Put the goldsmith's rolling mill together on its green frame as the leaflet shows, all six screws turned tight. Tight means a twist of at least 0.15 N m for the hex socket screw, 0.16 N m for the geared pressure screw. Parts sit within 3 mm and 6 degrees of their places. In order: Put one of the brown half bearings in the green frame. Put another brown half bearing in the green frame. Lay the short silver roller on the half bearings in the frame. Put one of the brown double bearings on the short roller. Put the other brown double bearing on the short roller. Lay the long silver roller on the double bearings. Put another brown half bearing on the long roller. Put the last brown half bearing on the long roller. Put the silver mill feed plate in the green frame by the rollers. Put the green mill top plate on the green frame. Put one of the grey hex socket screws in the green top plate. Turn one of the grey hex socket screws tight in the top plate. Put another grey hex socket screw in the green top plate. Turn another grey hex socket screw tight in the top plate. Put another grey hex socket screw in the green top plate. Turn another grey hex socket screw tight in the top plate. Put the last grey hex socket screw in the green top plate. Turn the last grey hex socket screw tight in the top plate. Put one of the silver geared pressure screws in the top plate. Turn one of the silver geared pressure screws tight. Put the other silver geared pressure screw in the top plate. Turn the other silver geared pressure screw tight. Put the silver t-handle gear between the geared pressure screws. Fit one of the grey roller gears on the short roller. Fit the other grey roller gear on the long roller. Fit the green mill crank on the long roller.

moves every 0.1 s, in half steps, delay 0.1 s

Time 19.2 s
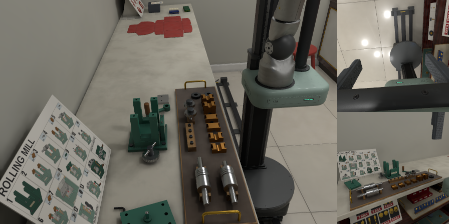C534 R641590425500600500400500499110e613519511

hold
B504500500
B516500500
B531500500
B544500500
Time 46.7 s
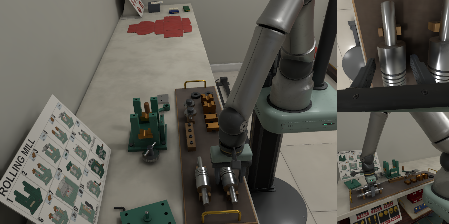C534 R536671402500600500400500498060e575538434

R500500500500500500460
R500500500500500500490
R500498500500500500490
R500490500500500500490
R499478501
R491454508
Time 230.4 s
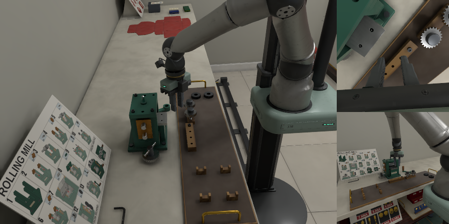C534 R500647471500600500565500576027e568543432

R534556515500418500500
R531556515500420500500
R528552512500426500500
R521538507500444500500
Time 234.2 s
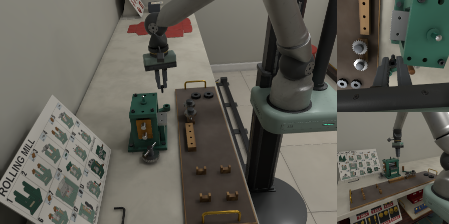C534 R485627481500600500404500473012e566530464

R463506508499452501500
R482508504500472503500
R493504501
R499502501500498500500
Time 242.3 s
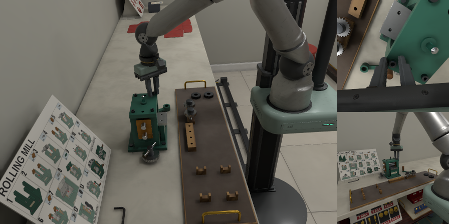C534 R478636482500600500417500444019e556536464

hold
hold
hold
R500500500500508500500
R500500500500548500500
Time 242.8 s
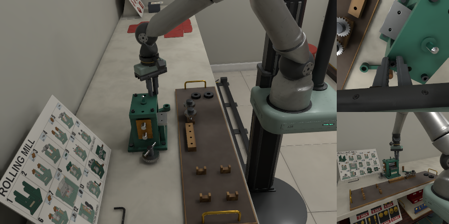C534 R478636483500600500417500444012e556536465

R500500500500588500500
R500500500500606500500e496512465
R500500500500610500500
R500500500500610500500
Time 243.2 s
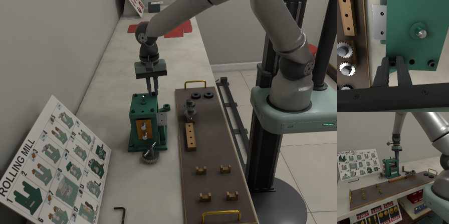C534 R478636483500600500400500496012e555537460

R500500500500608500500
R500500500501608499500e495520460
R500500500501610499500
R500500500500610500500
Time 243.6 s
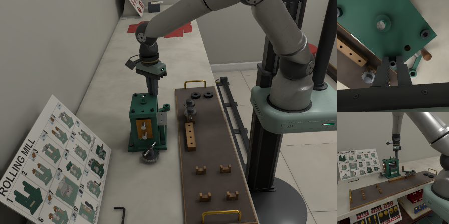C534 R478636483500600500430500571012e555541452

R500500500500610500500e493524462
R500500500500610500500
R500500500500608500500
R500498500500608500500e491532462
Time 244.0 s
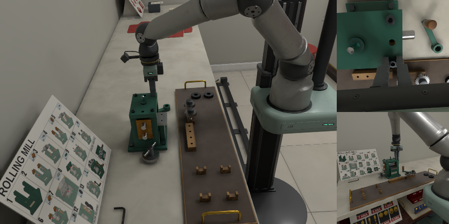C534 R478636483500600500506500600012e553546444

R500498500500610500500
R500498500500610500500
R500498500500610500500e489536466
R500498500500610500500
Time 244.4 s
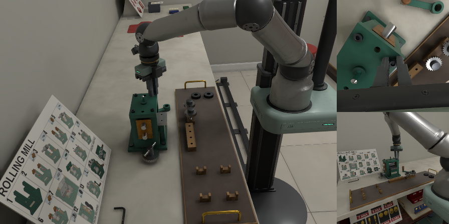C534 R478636483500600500578500562012e551553436

R500498500500608500500
R500498500500608500500e489540472
R500498500500610500500
R500498500501610499500
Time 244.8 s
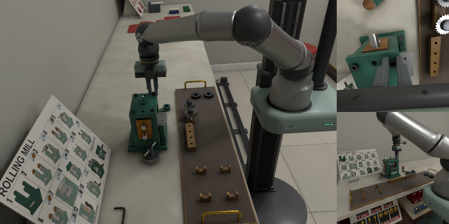C534 R478636483500600500600500495012e549561429

R500498500500610500500e488540479
R500498500500610500500
R500498500500610500500
R500498500500608500500e490536484
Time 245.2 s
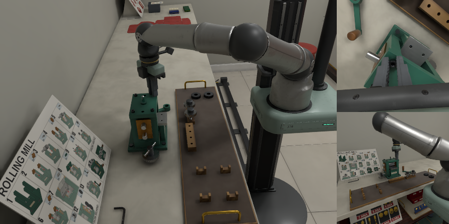C534 R478636483500600500554500416012e547569425

R500498500501602499500
R500498500501564499500
R500498500500522500500
hold
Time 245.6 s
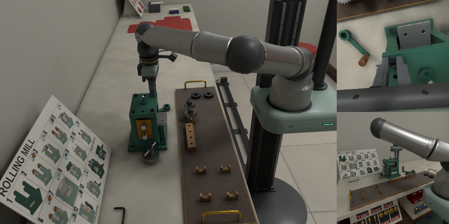C534 R478636483500600500489500401012e545575422

hold
R500498500500500500510
R500498500500500500507
hold
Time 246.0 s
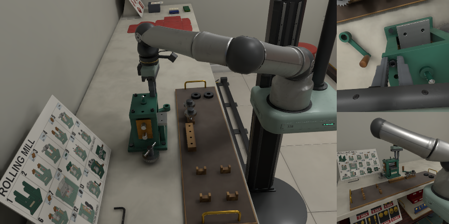C534 R478636483500600500487500401022e545575422

hold
R500500500500474500500
R500500500500430500500e506482506
R501500501500400500500
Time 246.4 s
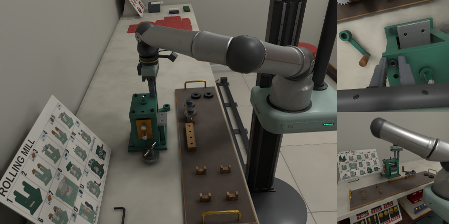C534 R478636483500600500495500400019e545574423

R501500501500392500500e510468513
R500500500499390501500
R499500499500390500500e510464519
R500498500500390500500
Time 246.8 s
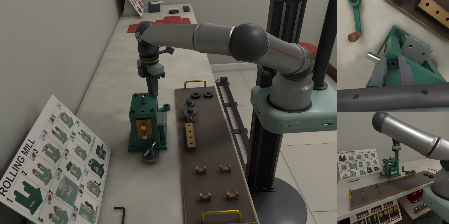C534 R478636483500600500568500426019e547567426

R500500500500392500500e510464521
R501500501500392500500
R500500500500390500500e511466526
R500498500500390500500
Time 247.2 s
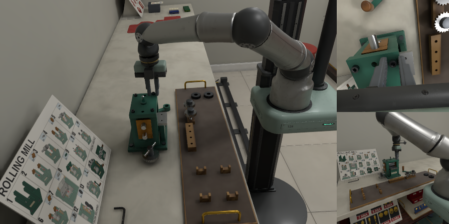C534 R478636483500600500600500500019e549559430

R500500500500392500500e509466530
R500500500500390500500
R500500500500390500500e509468533
R500498500500392500500
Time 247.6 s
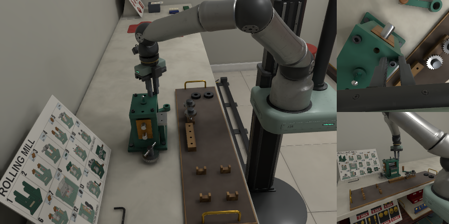C534 R478636483500600500566500575019e552552437

R500500500500392500500
R500500500500390500500e507472535
R500500500500390500500
R500500500500390500500
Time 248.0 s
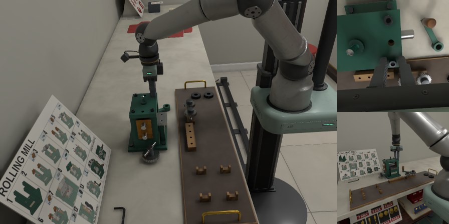C534 R478636483500600500490500599019e553545445

R501498501500390500500e507478535
R500498500500392500500
R500500500500392500500
R500500500500390500500
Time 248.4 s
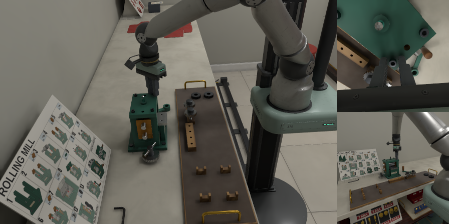C534 R478636482500600500419500559019e555540453

R500500500500390500500e504488530
R500500500500392500500
R500500500500392500500
R500498500499416501500
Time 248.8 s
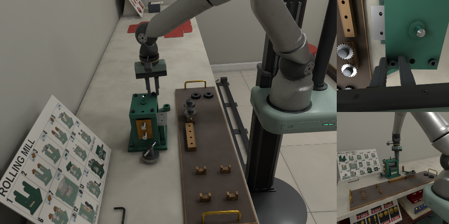C534 R478636483500600500402500480019e556537461

R500500500499460499500
R500500500500490500500
hold
R500500500500500500481
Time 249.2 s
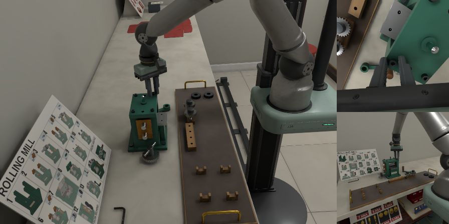C534 R478636483500600500417500444019e556536464

R500500500
hold
hold
R500500500500526500500
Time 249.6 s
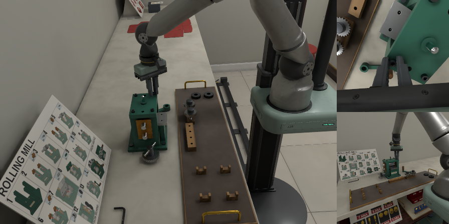C534 R478636483500600500417500444012e556536464

R500500500500570500500
R500500500500600500500e498512466
R500500500500608500500
R500500500500608500500
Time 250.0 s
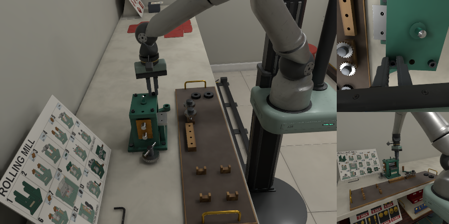C534 R478636483500600500400500496012e556537461

R500500500500610500500
R500500500500610500500e495518460
R500500500500610500500
R500500500501610499500
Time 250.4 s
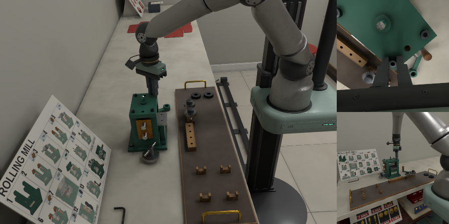C534 R478636483500600500430500572012e555540453

R500500500501608499500
R500500500500608500500e492528460
R500500500500610500500
R500500500500610500500
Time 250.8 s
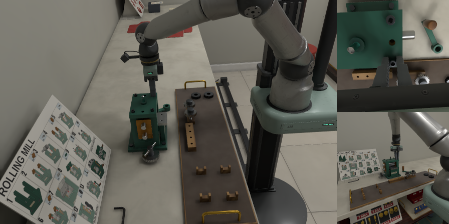C534 R478636483500600500506500600012e553545445

R500500500500608500500e491532462
R500500500500608500500
R500500500500610500500
R500500500500610500500e491538467
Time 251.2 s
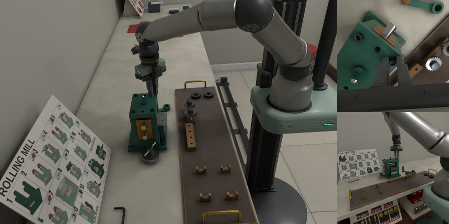C534 R478636483500600500578500563012e551552436

R500500500501610499500
R500500500500610500500
R500500500500608500500e489538474
R500500500500608500500
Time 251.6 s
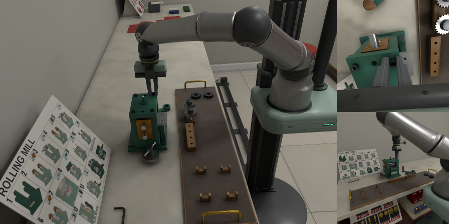C534 R478636483500600500599500484012e549560430

R500498500500610500500e489538477
R500498500500610500500
R500498500501610499500e489538483
R500498500500610500500
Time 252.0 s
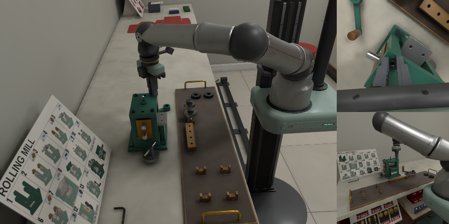C534 R478636483500600500554500416012e547568425

R500498500500610500500e489536486
R500498500500584500500
R500498500500540500500
hold
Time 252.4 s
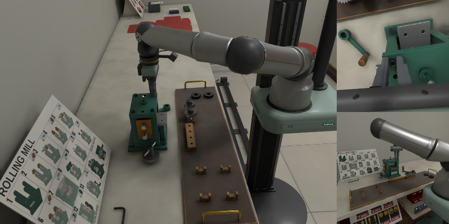C534 R478636483500600500489500401012e545576422

hold
R500498500500500500510
R500498500500500500507
R500500500500492500500
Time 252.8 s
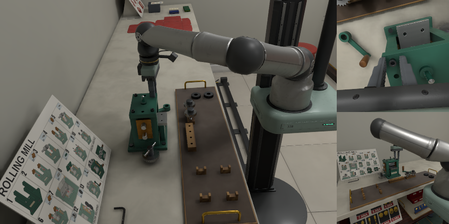C534 R478636482500600500487500401022e545576422

R500502500500452500500
R501500501500412500500e507476510
R501500501500394500500
R500500500500390500500e510468513
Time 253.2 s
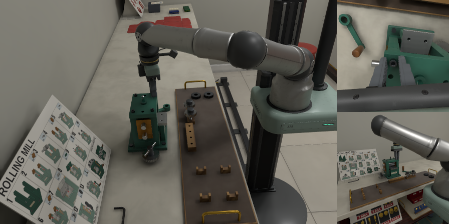C534 R478636483500600500532500405019e546573423

R500498500500390500500
R500500500500392500500
R500500500500390500500e511464520
R500500500500390500500
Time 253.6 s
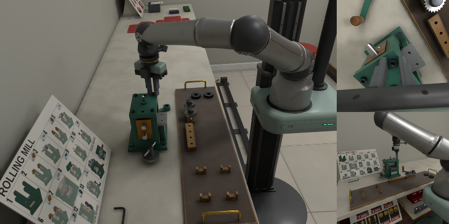C534 R478636483500600500592500460019e548565427

R500500500500390500500e510464524
R500498500499392501500
R500500500500392500500e511466528
R500500500500390500500
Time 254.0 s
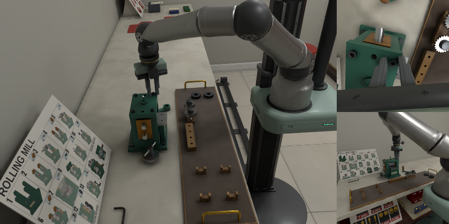C534 R478636483500600500591500541019e550556433

R500500500500390500500e508468531
R500498500500390500500
R500500500500390500500
R500500500500392500500e508472534
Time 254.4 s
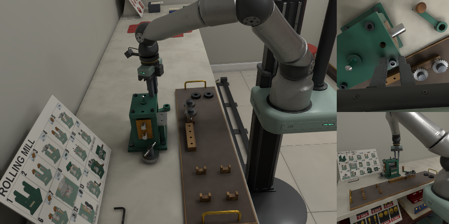C534 R478636483500600500530500595019e552549440

R500500500500392500500
R500500500500390500500
R501498501499390501500e507476535
R501500499500392500500
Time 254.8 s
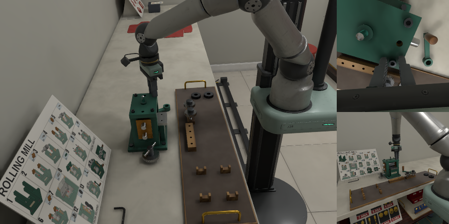C534 R478636483500600500450500587019e554543448

R499500499500392500500
R500500500500390500500
R500500500500390500500
R500500500500392500500e504488530
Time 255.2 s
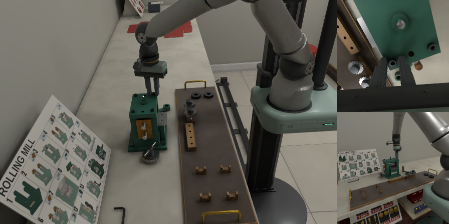C534 R478636483500600500402500521019e555539456

R499498501499392501500
R500500500499398501500
R500500500500436500500
R501500499500478500500
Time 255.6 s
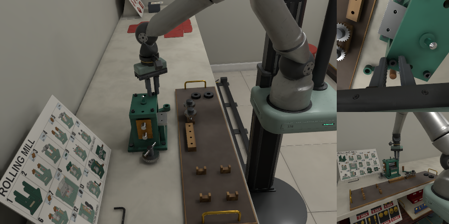C534 R478636483500600500415500448019e556536463

hold
R500500500500500500481
hold
hold
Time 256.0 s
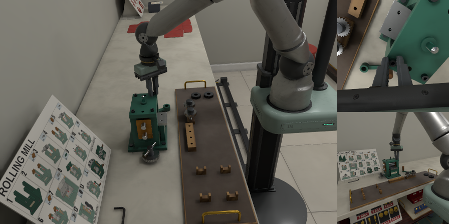C534 R478636483500600500417500444012e556536464

hold
R500500500500508500500
R500500500500548500500
R500500500500588500500
R500500500500606500500e498514463
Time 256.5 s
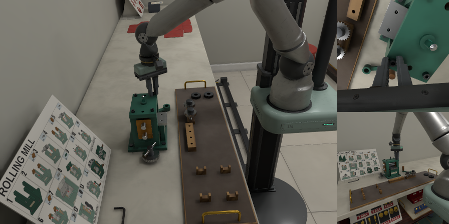C534 R478636483500600500409500458012e556536463

R500500500500610500500
R500500500501610499500
R500500500501608499500
R500500500500608500500e493518462
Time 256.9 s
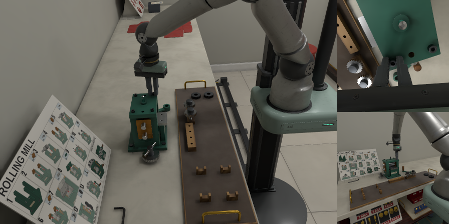C534 R478636483500600500407500537012e555539455

R500500500500610500500
R500500500500610500500
R500500500500608500500e493526462
R500500500500608500500
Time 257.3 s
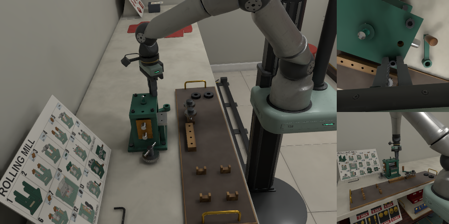C534 R478636483500600500465500594012e554543448

R500500500501610499500
R500500500500610500500e491534462
R500500500500610500500
R500500500500608500500
